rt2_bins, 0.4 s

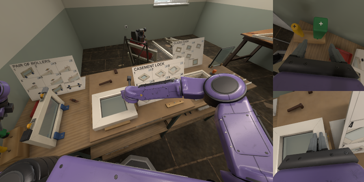R 541 139 989, 63 32 -71, 44 -90 -1, 8. L 211 706 1054, -36 43 -83, 77 63 -1, 74. Base. Head 8 49. Camera 128 11 1497, 65 9 -76, 14 -99 0

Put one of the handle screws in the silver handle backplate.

0 128 128 126 128 127 129 255 128 128 128 128 128 128 55 128 128 128 128 128
